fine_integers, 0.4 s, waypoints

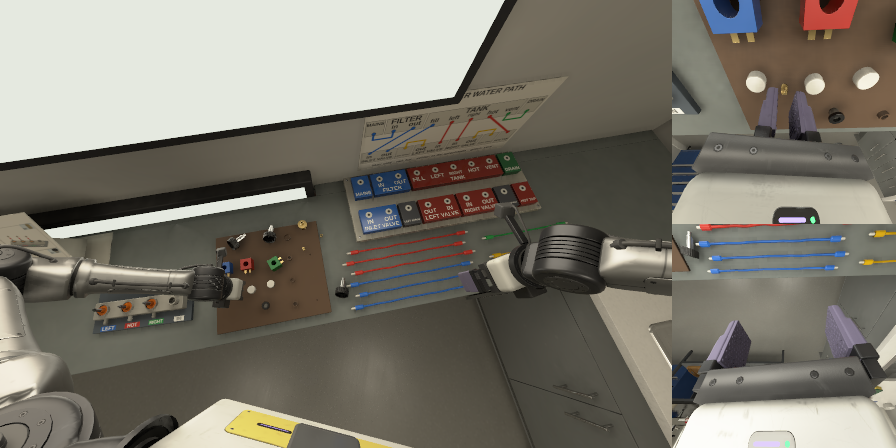R 370 -269 331, 7 5 -100, 52 -85 -1, 94. L 234 327 56, 0 0 -100, 18 -98 0, 18. Base. Head 12 69. Camera 215 12 837, 36 8 -93, 21 -98 0
36986,-26863,33138,-29889,-8420,-1206,9400,23405,32712,5638,31278,2791,23,1765,0,0,0,2114,11986

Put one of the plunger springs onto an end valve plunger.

36989,-26868,33145,-29888,-8421,-1207,9400,23349,32655,2675,31271,2789,22,1765,2,3,1,2112,11986
